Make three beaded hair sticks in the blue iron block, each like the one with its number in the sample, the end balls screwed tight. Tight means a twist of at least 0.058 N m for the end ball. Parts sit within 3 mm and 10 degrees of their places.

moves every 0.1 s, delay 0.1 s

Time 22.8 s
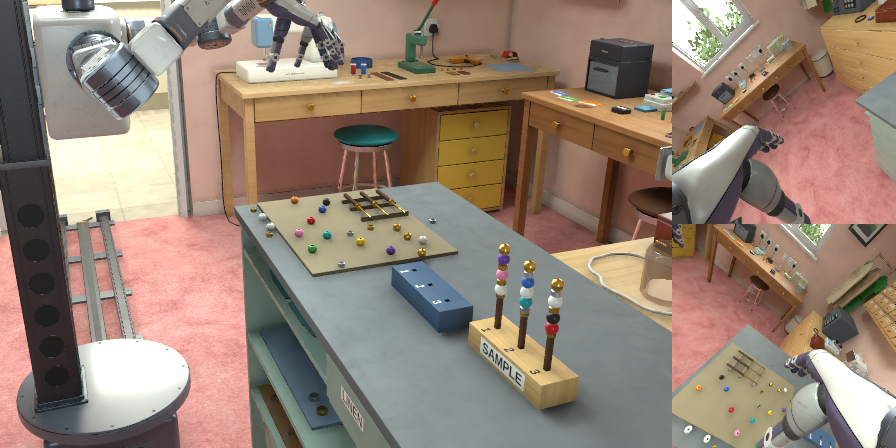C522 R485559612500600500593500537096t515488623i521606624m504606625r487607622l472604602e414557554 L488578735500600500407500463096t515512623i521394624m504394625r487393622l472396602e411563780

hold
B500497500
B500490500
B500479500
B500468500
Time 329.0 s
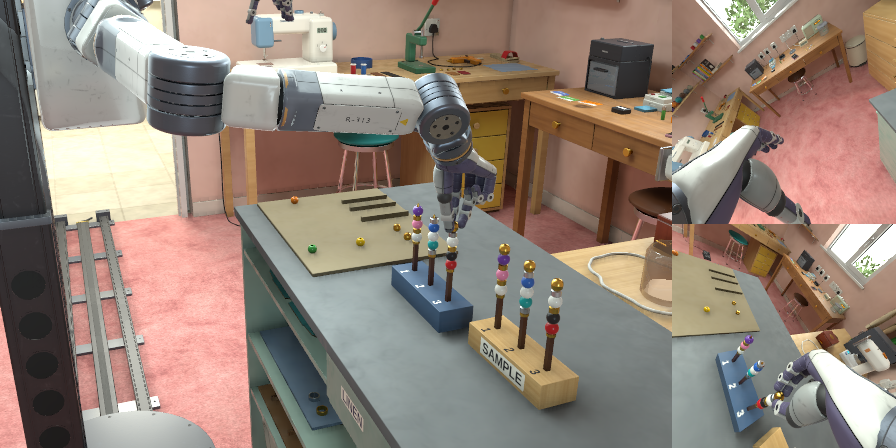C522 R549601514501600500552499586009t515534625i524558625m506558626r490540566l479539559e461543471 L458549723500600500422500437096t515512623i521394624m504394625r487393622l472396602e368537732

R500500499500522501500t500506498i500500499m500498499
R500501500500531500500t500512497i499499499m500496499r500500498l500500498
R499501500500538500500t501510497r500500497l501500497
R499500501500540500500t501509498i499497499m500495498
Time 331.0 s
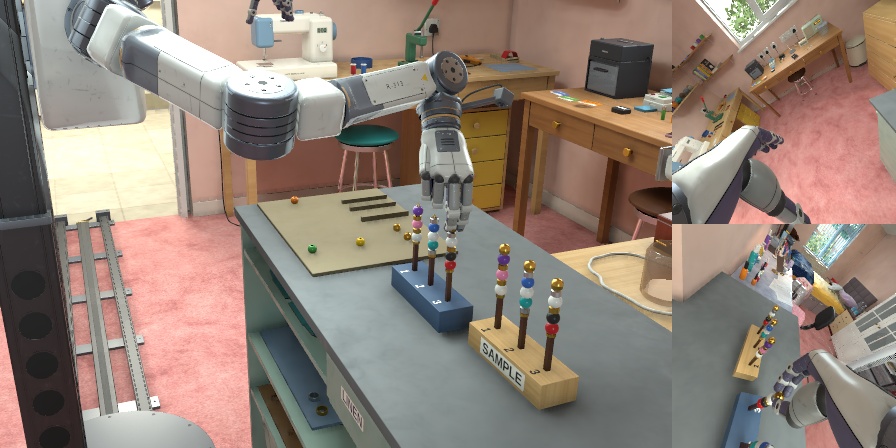C522 R549601514500600500509500400007t515535624i523557625m506558625r490542556l478541551e479555490 L458549723500600500422500437096t515512623i521394624m504394625r487393622l472396602e368537732

R500501500500448500500m500504500
R500500500500443500500
R499500500500441500500i500502500r500500502l500499503
R499500500500440500500i500502500r500501504
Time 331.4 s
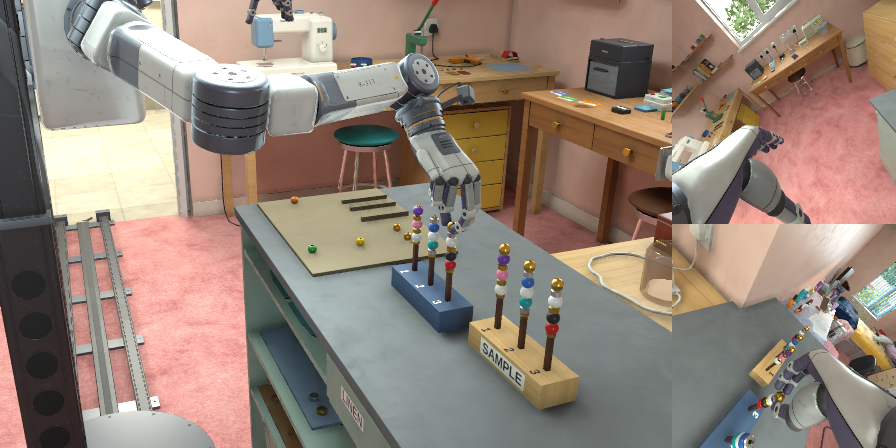C522 R549601514500600500562500422015t515531624i523561625m506562625r490541557l478541551e470550479 L458549723500600500422500437096t515512623i521394624m504394625r487393622l472396602e368537732

R499499500500442500500m501501500r500499505l501498504
R500499500501445499500l501499504
R500499500501450499500r500500502l501499504
R500500499501454499500r500500502l500500504
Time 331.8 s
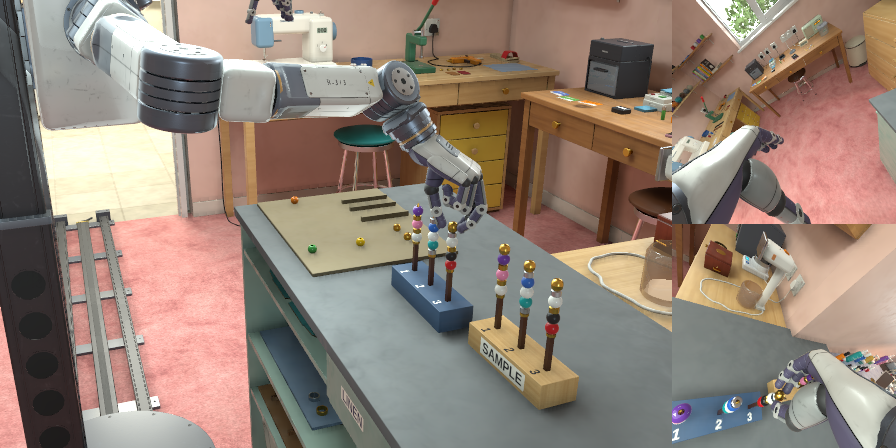C522 R548601514499600499599501486016t515531624i523562625m506563625r490540562l479539556e458541469 L458549723500600500422500437096t515512623i521394624m504394625r487393622l472396602e368537732

R501499499501457499500r500500502l500500502
R501499499501459499500r500500502
R502499500501459500500r500500502
R501499500501459500500
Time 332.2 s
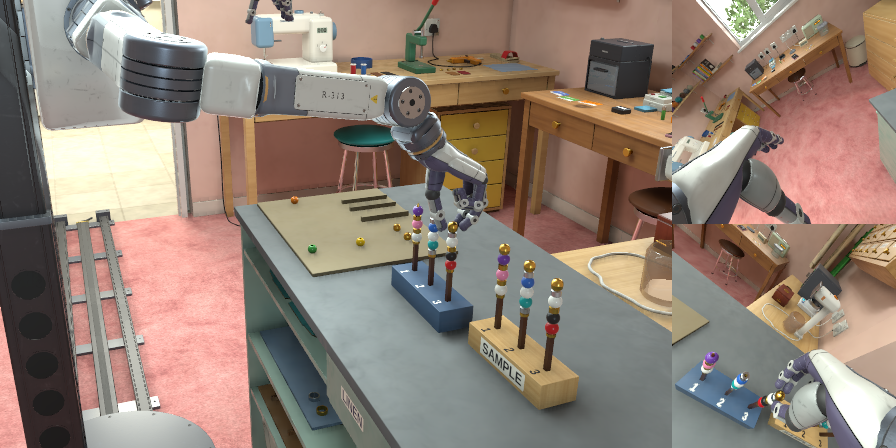C522 R548601514500600499591501542016t515531624i523563625m507563625r490540564l479539559e455538468 L458549723500600500422500437096t515512623i521394624m504394625r487393622l472396602e368537732

R501499500501461500500t500505500i500496500m500495500
R500500501501467499500
R500500501500476499500t500505500i500495500m500494500
R500500500500487500500t499500500i500495500m500499500
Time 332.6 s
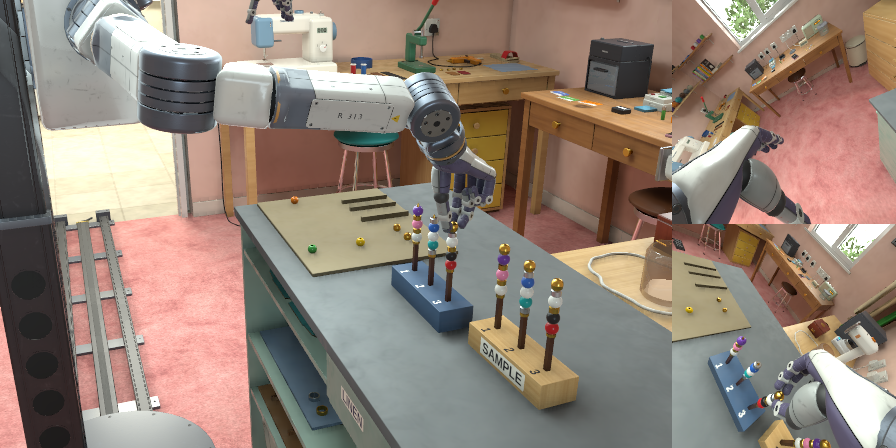C522 R549601514500600500560500580011t515534624i523560625m507560626r490540566l479539559e459542470 L458549723500600500422500437096t515512623i521394624m504394625r487393622l472396602e368537732

R500500500500495500500t500499500i500495500
Rt500504499i500499500m500497499
Rt501510497i500499499m500495498r500500499l500500499
Rt501513496i499498498m499494497r500500497l501500497
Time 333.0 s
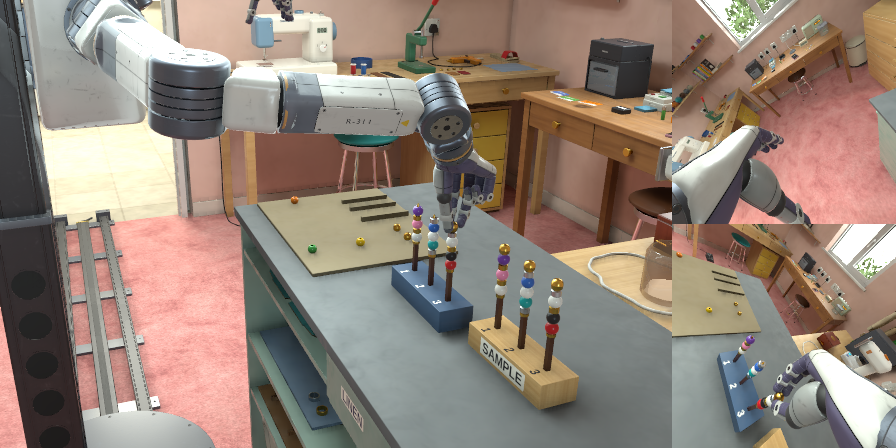C522 R549601514500600501551499586009t515533625i524556626m507559626r490540566l479539559e461544472 L458549723500600500422500437096t515512623i521394624m504394625r487393622l472396602e368537732

Rt500511497m499495498
Ri499496499m499494498r500500497
Ri499496499r500500497l500500498
R500500500500502500500t500510497m500493497l500500498
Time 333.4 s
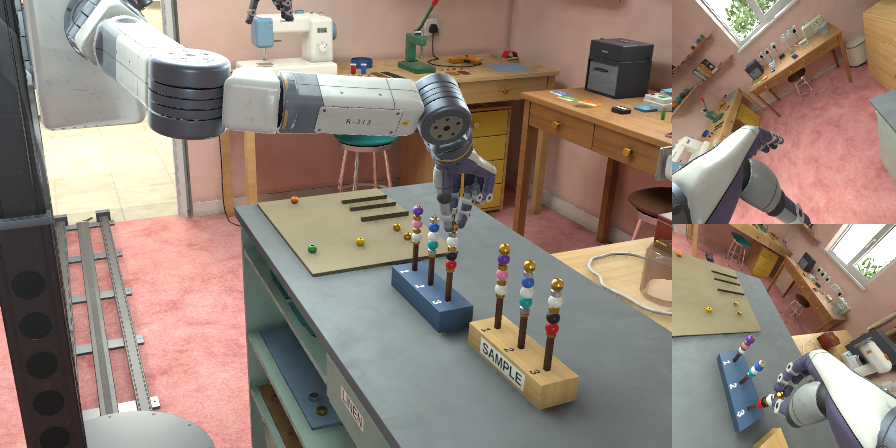C522 R549601514500600501551499586007t516536624i524557625m506558626r490540563l479539556e461544472 L458549723500600500422500437096t515512623i521394624m504394625r487393622l472396602e368537732

R500501500500509500500r500500497l500501498
R500501500500518500500r500500497l501501498
R500501499500529501500t500511496i499496498l500501498
R500500500500536500500t500512496i499495498m500493497r500501498l500501498
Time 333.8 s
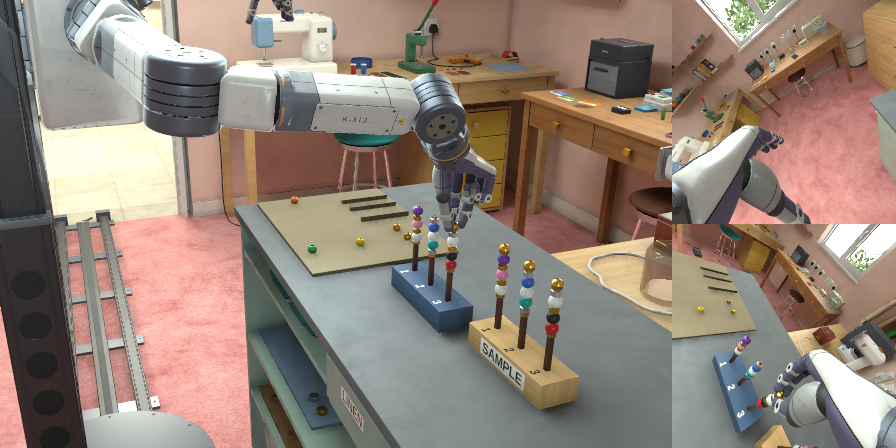C522 R549601514500600500560500580006t516536624i523557625m506558626r490540559l479540554e459542470 L458549723500600500422500437096t515512623i521394624m504394625r487393622l472396602e368537732

R500500500500540500500t500513496m500492497
R499501501500540500500r500501499l500501499
R500501501500541501500r499501499l500501499
R500501500500542500500
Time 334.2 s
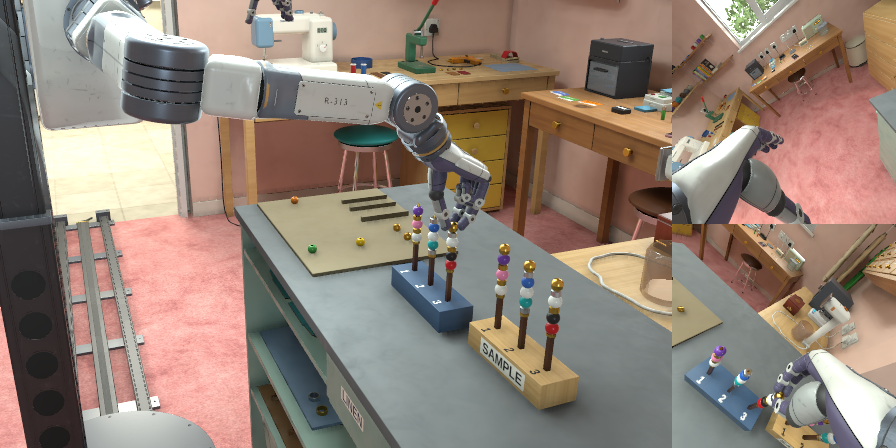C522 R548601514500600500590500543006t515536624i523556625m506558626r490541557l479541552e455538468 L458549723500600500422500437096t515512623i521394624m504394625r487393622l472396602e368537732

R501501500500545500500
R501501500500548500500r500501499
R501501500500554500500e524516514
R501501500500557500500
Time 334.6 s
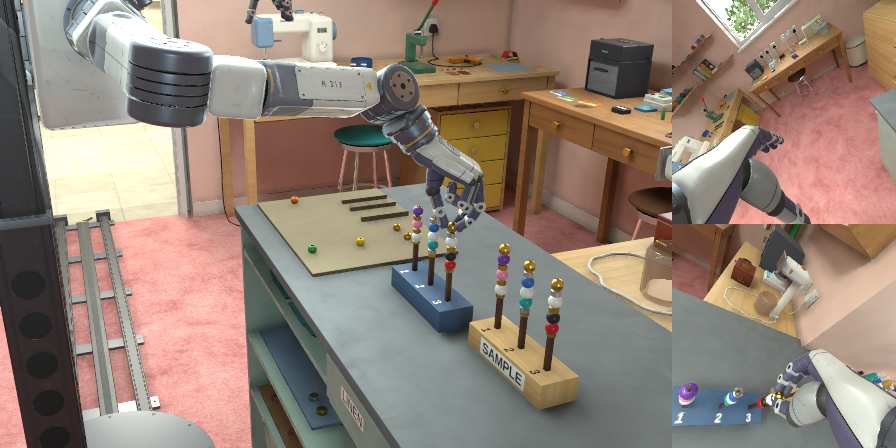C522 R548601514500600500600500496006t515536624i523556625m507558626r490542557l478542551e457541469 L458549723500600500422500437096t515512623i521394624m504394625r487393622l472396602e368537732

R501500500500559500500
R501501500500560501500
R501501500500560501500
R500501500499558501500
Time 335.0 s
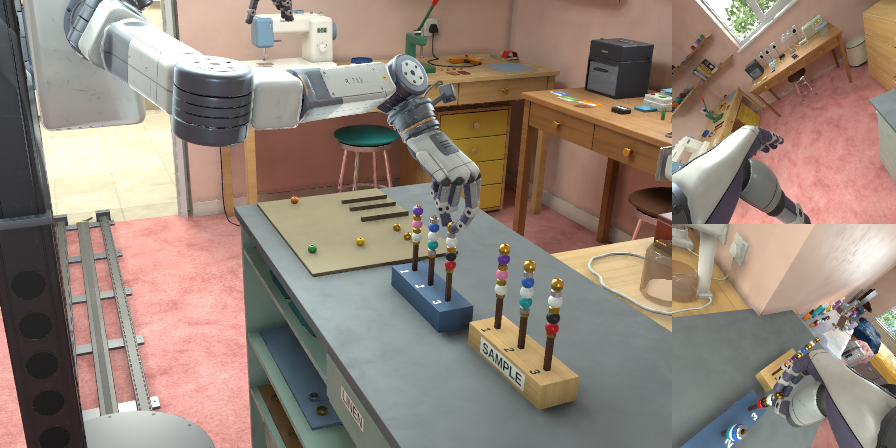C522 R549601514501600501572500430006t515536624i523556625m507558626r490542556l478542551e469548478 L458549723500600500422500437096t515512623i521394624m504394625r487393622l472396602e368537732

R499501501499547502500
R499501501499531502500t500510497i500497499m499494497
R499501500500509501500t500503499i500499500m500498499e506501507
R499501499500489501500t500499500i500501500m500501500
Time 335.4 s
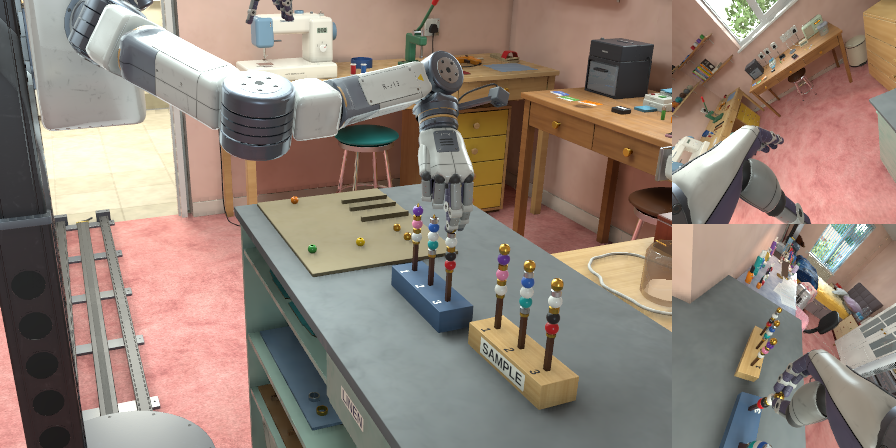C522 R549601514501600500509500400006t515536624i523556625m506558626r490542556l478542551e479555491 L458549723500600500422500437096t515512623i521394624m504394625r487393622l472396602e368537732

R499501499500467501500t500497500i500503500m500503500
R500501500500452500500t500496500i500505500m500505500
R500501500500444500500
R499499500500442500500i500502500r500500501l500500501
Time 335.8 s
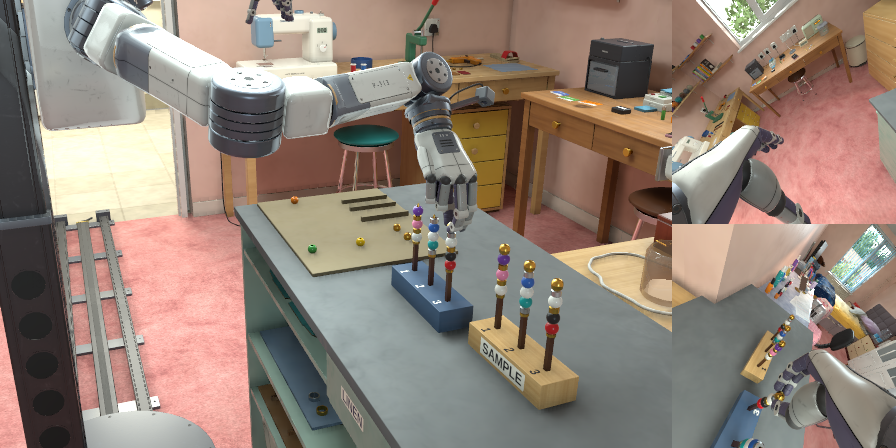C522 R549602514500600500540500408012t516533625i524559625m506561626r490542556l478542551e474552484 L458549723500600500422500437096t515512623i521394624m504394625r487393622l472396602e368537732

R499499500500441500500i500501500r500500503l501498503
R499499500501441500500r500499503l500499503
R500499500501444500500r500498507l501498505
R500499500501447499500t499500500i500501501m500499500l500499503
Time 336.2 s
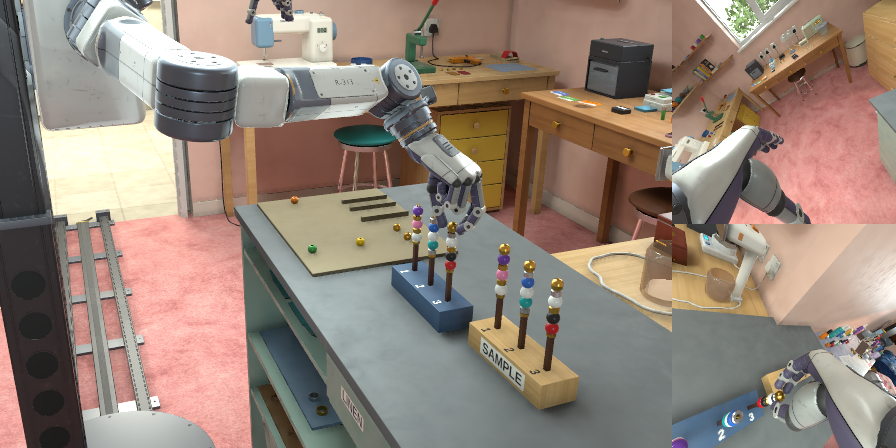C522 R548602514499600499592501461016t516531625i524562625m506564626r490542559l478541553e461544472 L458549723500600500422500437096t515512623i521394624m504394625r487393622l472396602e368537732

R501499500501451499500r500500504l500500503
R500499500501456499500i500501500m500499499r500500502l500500502
R501498499501459499500r500500502
R501499499501460499500
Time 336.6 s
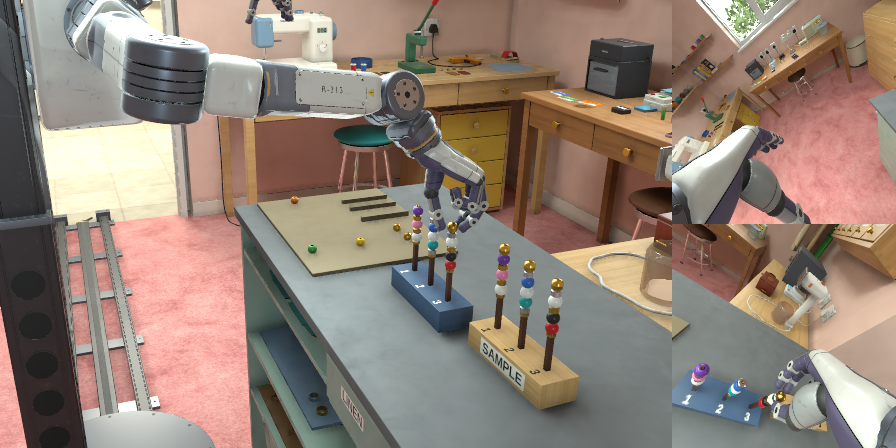C522 R548602514499600499597501524017t515531625i524563626m506563626r490541564l478540557e455538468 L458549723500600500422500437096t515512623i521394624m504394625r487393622l472396602e368537732

R502500499501459500500l500500501
R501500500501459500500t500504500i500497500m500497500l501499501
R501499500501464499500t500506500i500495500m500496500
R500499501500472499500i500495500m500496500e514507508
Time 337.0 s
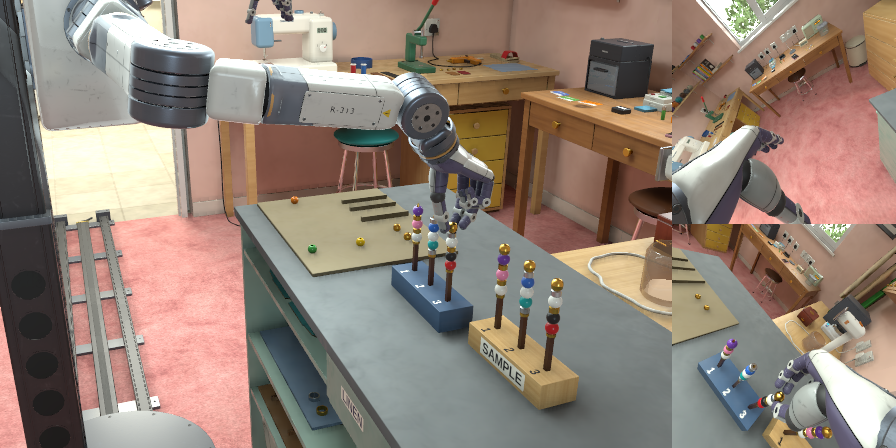C522 R549601514499600500572501570015t515532625i524562625m506562625r490540566l478539559e457541469 L458549723500600500422500437096t515512623i521394624m504394625r487393622l472396602e368537732

R500500501500484500500i500495500m500498500
R500500500500495500500t500500499i500495500m500501500
R500500499500506500500i500494500
R500500499500515500500t500506498i499499499m500497499
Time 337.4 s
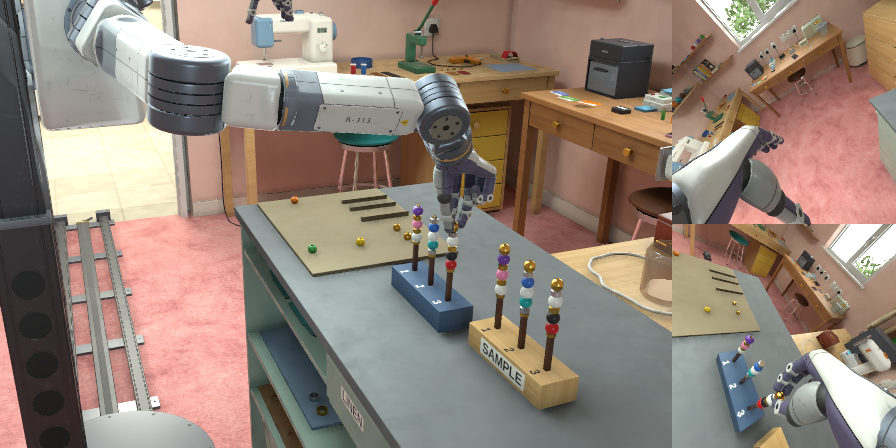C522 R549601514500600500552500585009t515534625i524557626m506560626r490540566l479539559e461543472 L458549723500600500422500437096t515512623i521394624m504394625r487393622l472396602e368537732

R500500500500525500500t501512497i499498498m500495498r500500498l500501498
R499501500500533500500t501510498r500500497
R499500500500539500500t501509498i499497499m500494498l501500497
R499500501500540500500t501509498i499496499r500500497l501500498
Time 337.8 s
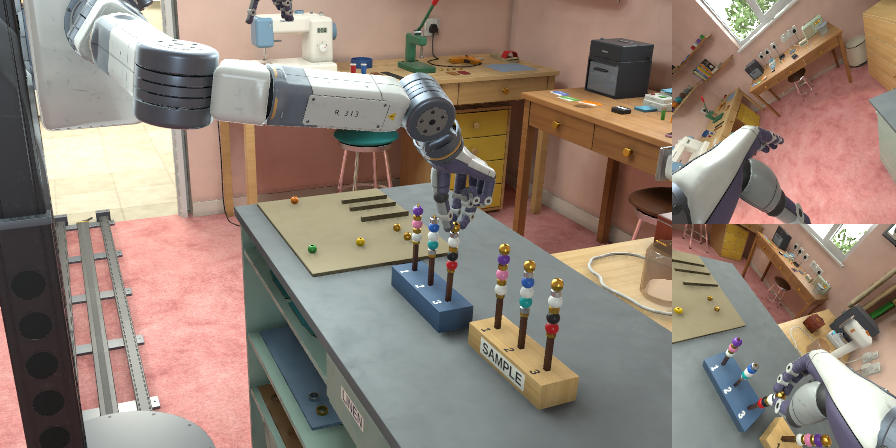C522 R549601514500600500574500568006t515537624i524555625m507561625r490540564l479540558e457540469 L458549723500600500422500437096t515512623i521394624m504394625r487393622l472396602e368537732

R500501501500540500500t501510497i499495498m499492497r500500497l501500498
R501501500500541500500t501512496l500500498
R501501500500545500500r500500497l500500498
R501501500501548500500t501512496i499497499l500500498
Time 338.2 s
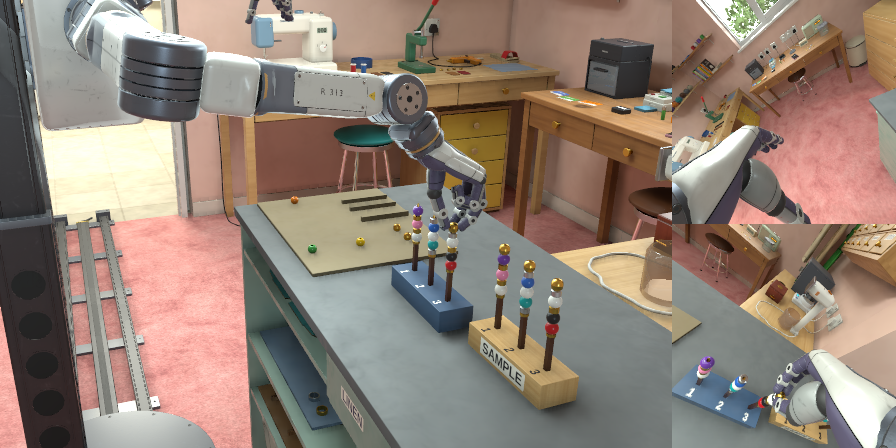C522 R548601514500600500598500522005t515537624i524554624m506560626r490540561l479540555e454538468 L458549723500600500422500437096t515512623i521394624m504394625r487393622l472396602e368537732

R501501500500553500500m500492496r500501497l500501498
R501501500500556500500
R501501500500558500500e536523526
R501501500500560500500t500512496r500501498l500501499
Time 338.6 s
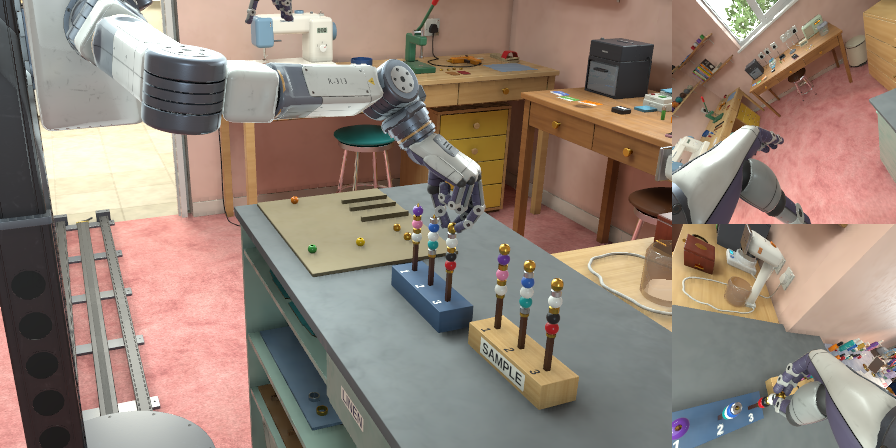C522 R548601514500600500591500458005t515537624i523554624m506560625r490541558l479540552e461544472 L458549723500600500422500437096t515512623i521394624m504394625r487393622l472396602e368537732

R501500500500560501500
R501501500500559501500
R500501500500549502500m500491497r499501499l500501499
R499501501499536502500t500511496i499497499m500492497
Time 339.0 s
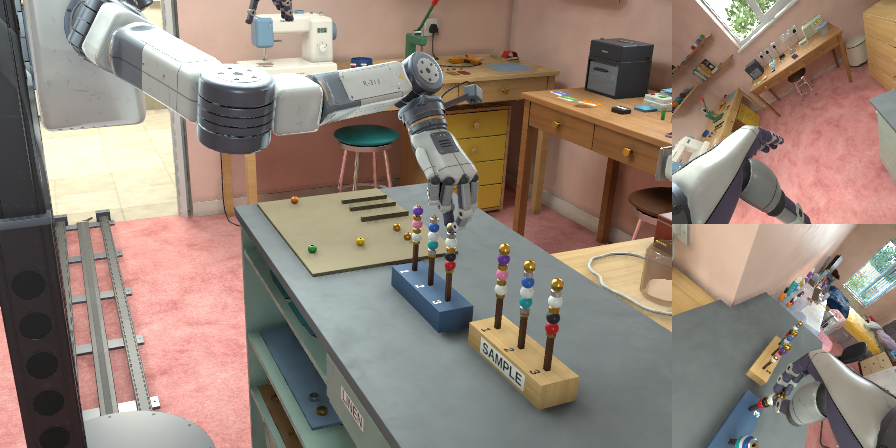C522 R549601514501600501536500407005t515537624i523554624m506560625r490542556l478541551e475552484 L458549723500600500422500437096t515512623i521394624m504394625r487393622l472396602e368537732

R499500500499515501500t500505499i500499500m500496499
R499501500500496501500t500499500i500501500m499500500r501499500l500499501
R500501499500474500500t500497500i500503500m500502500
R500501499500456500500t500496500i500505500m500505500e476482470
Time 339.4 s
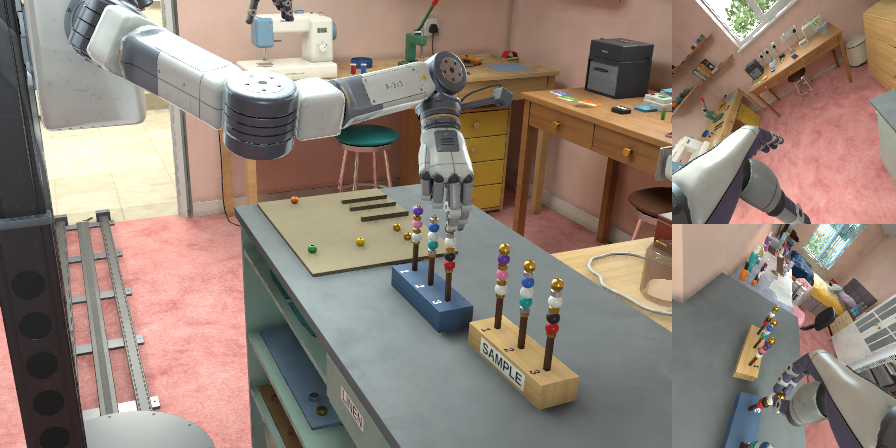C522 R549601514500600500510500400006t515536625i523555625m506561626r490542556l478542551e479555490 L458549723500600500422500437096t515512623i521394624m504394625r487393622l472396602e368537732

R499501500500445500500
R499499500500441500500m500502500
R499500501500440500500t500498500i500502500m500498500r500500502l501500501
R499499500500440500500i500502500m500497499r499499505l501498503
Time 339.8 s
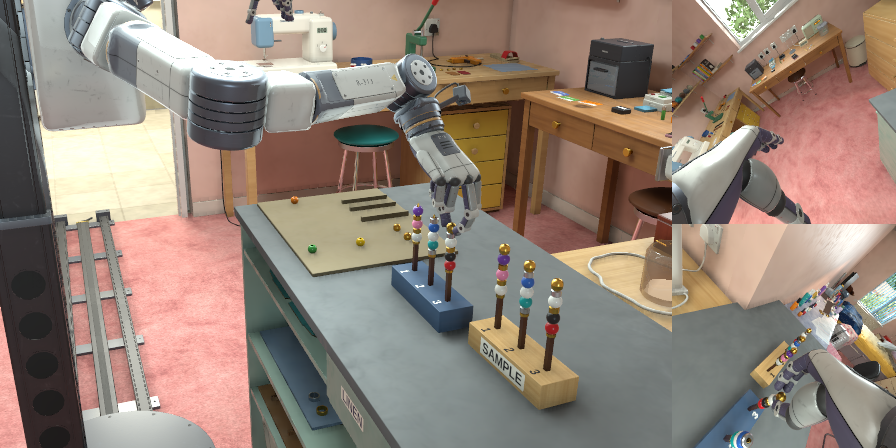C522 R549602514500600500566500425014t515533625i523559625m506565626r491541556l478541552e469548478 L458549723500600500422500437096t515512623i521394624m504394625r487393622l472396602e368537732

R499499500501443500500
R500499500501447500500i500502501r500499503l501498503
R501499500501450499500r500500502l501499502
R501499500501454499500r500500502l500500502
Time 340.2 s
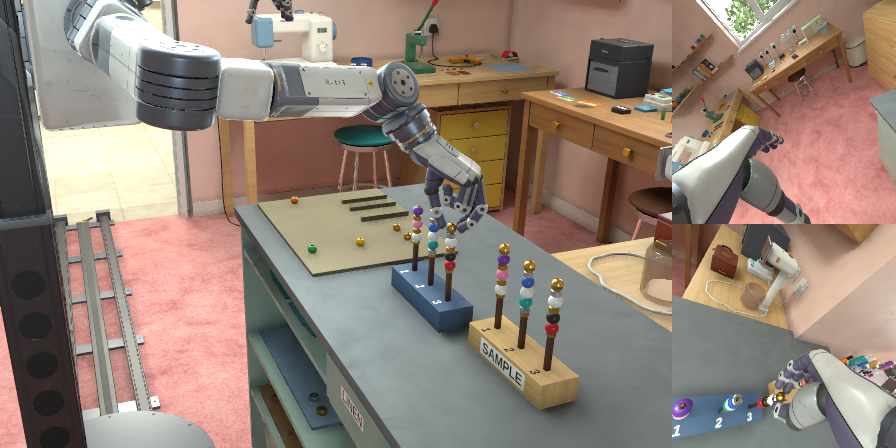C522 R548602514499600499599501489015t515531624i523562625m506563625r490540561l479539555e457540469 L458549723500600500422500437096t515512623i521394624m504394625r487393622l472396602e368537732

R501499499501458499500r500500502l500500502
R501499499501459499500r500500502
R501499499501459499500r500500502l500500502
R501499500501459499500r500500502
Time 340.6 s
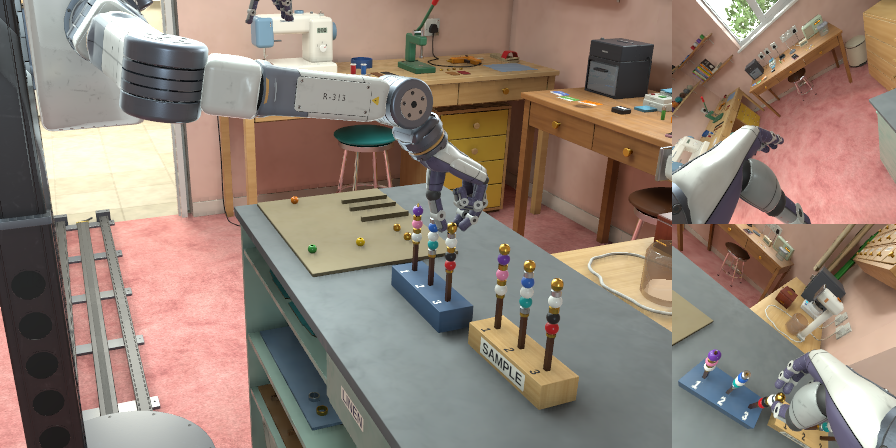C522 R548602514499600499589501545016t515531624i523563626m506563625r490540563l479538557e455538468 L458549723500600500422500437096t515512623i521394624m504394625r487393622l472396602e368537732

R501500500501463500500t500505500i500494500m500496500r500500502l500501502
R501500501501469500500
R500500501500479500500t500505500i500494500m500496501
Rt500500499i500493500m500501500
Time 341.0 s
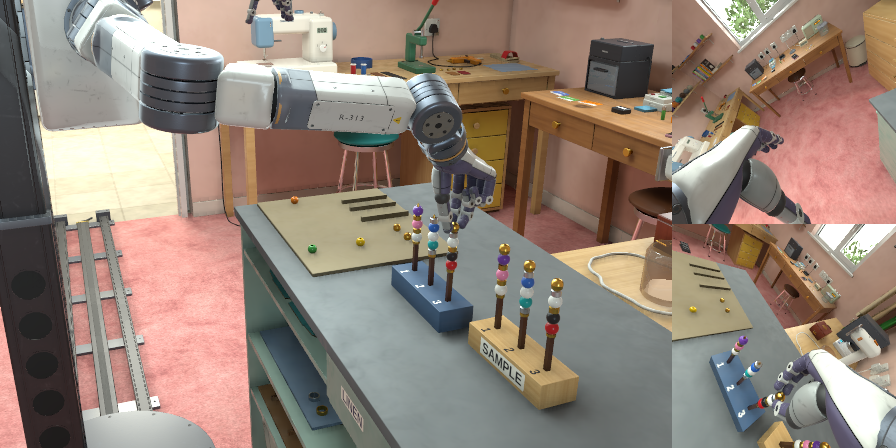C522 R549601514500600501558500581010t515534625i524558626m506560625r490540566l479539559e460542471 L458549723500600500422500437096t515512623i521394624m504394625r487393622l472396602e368537732

Ri500493500m500501500
R500500500500500500500t500506499i500498499m500497499
Rt501511497i499497497m500494498r500501498l500500498
R501500500500501500500t501510498i499499498r500500497l501500497
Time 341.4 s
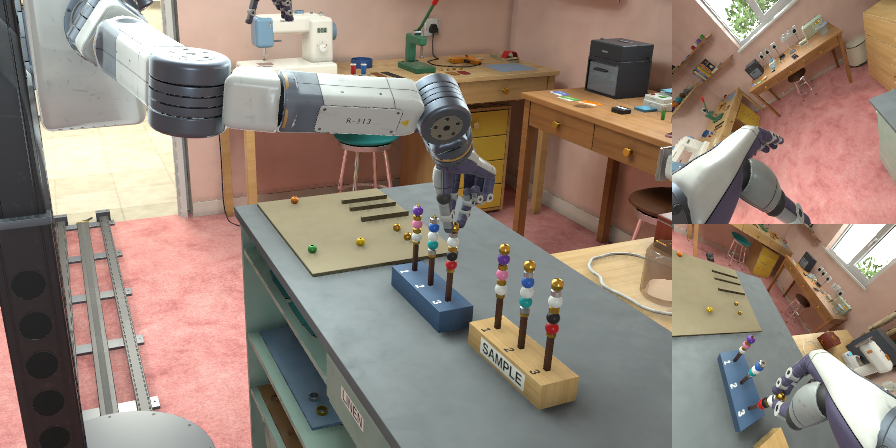C522 R548601514500600500551500586007t515534624i524552626m506560626r490540566l479539560e461544472 L458549723500600500422500437096t515512623i521394624m504394625r487393622l472396602e368537732

R500500500500508500500t501509497i499498498m499494497
R500500500500516500500i499498499r500500497l501501497
R499501499500527500500r500500497
R500500500500535500500l500500498
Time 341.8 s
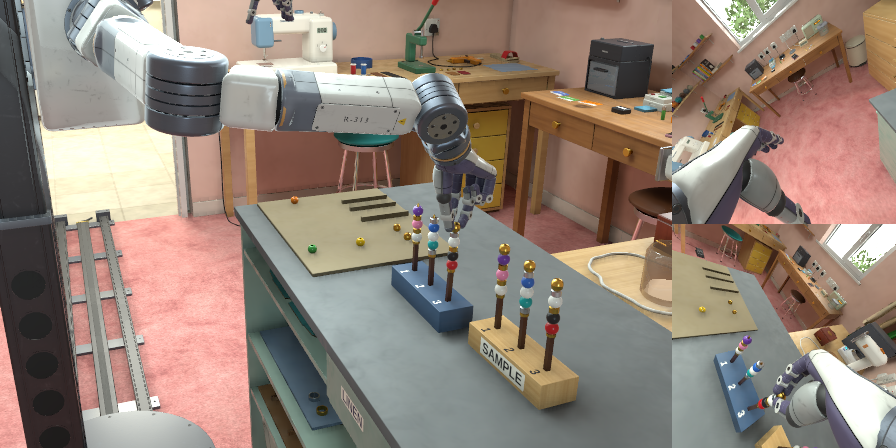C522 R549601514500600500558500581005t515537624i523553624m506560625r490540563l479540556e460542471 L458549723500600500422500437096t515512623i521394624m504394625r487393622l472396602e368537732

R500500500500539500500t500508498r500500497l500500498
R500501500500540500500t500509497m500493497l500500498
R500501500500540500500t500511497i500497499m500492497r500501497l500501498
R500501500500542500500t500512496l500501498
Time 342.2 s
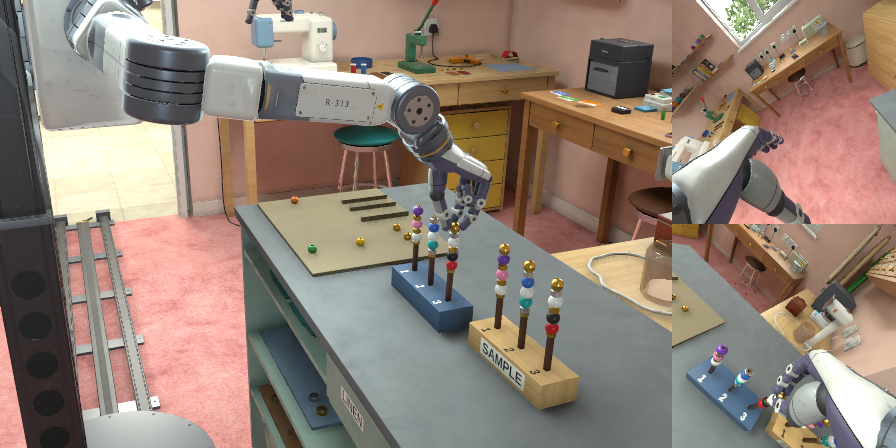C522 R549601514500600500589500546004t515537624i523553624m506560625r491540559l479540554e455539468 L458549723500600500422500437096t515512623i521394624m504394625r487393622l472396602e368537732

R500500500500545500500i499497499m500491497
R501500500500548500500m500491496r499501499l500501498
R501501500500552500500i499499500e521514512
R501501500500556500500
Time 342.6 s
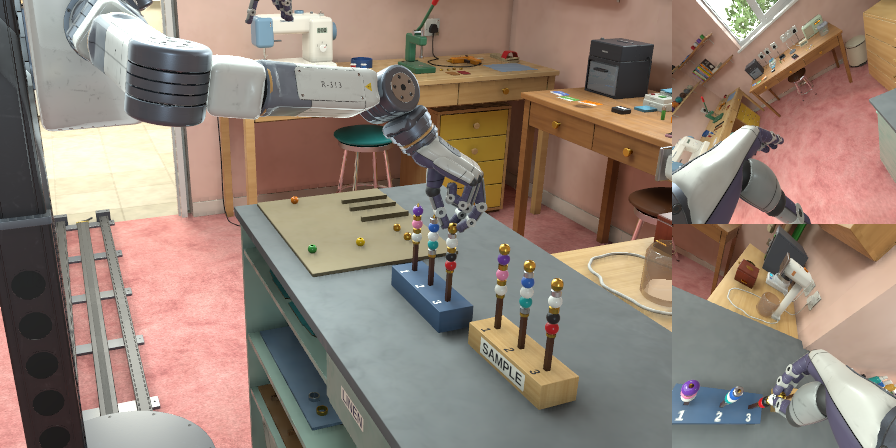C522 R548601514500600500600500491003t515537624i523552624m506560626r490541557l479541552e457540469 L458549723500600500422500437096t515512623i521394624m504394625r487393622l472396602e368537732

R501500500500559500500r500501499
R501501500500560500500
R501501500500560501500
R500501500500559501500e539520540
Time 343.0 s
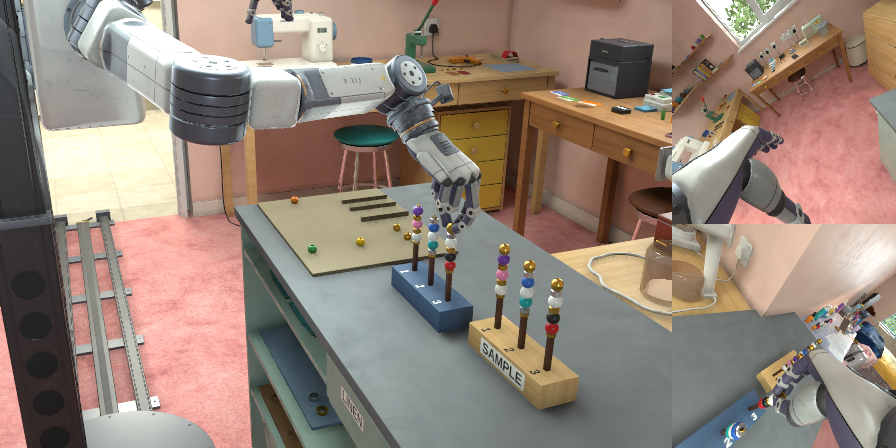C522 R549601514501600501567500426003t515537624i523552625m506560626r490542556l478542551e468548477 L458549723500600500422500437096t515512623i521394624m504394625r487393622l472396602e368537732

R499501501499549502500
R499500501499534502500t500510497m500492497r500501500
R499501501500513502500t500504499i500499500m500496499
R500501500500493501500t500499500i500501500m500501500r500499500
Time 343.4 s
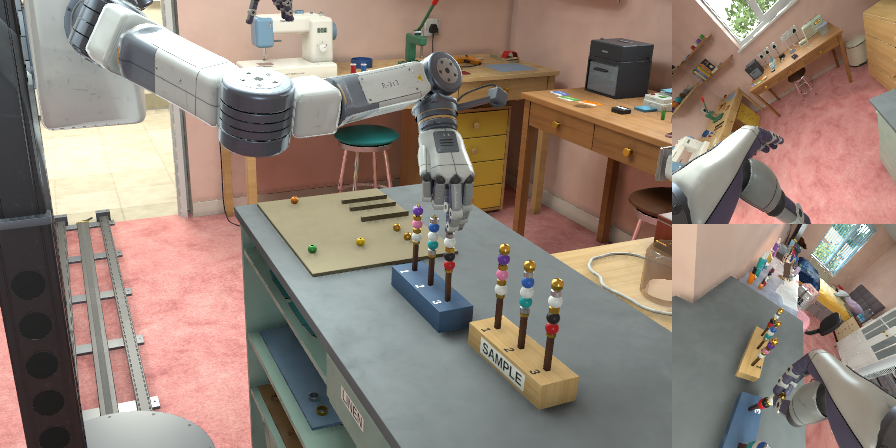C522 R549601514501600500510500400004t515537624i523552625m506560626r490543556l478542551e479554490 L458549723500600500422500437096t515512623i521394624m504394625r487393622l472396602e368537732

R500501499500472500500t500497500i500503500m500503500r500499500
R499501499500455500500t500496500i500505500m500505500
R499500499500445500500i500505500
R499500500500441500500m500500499
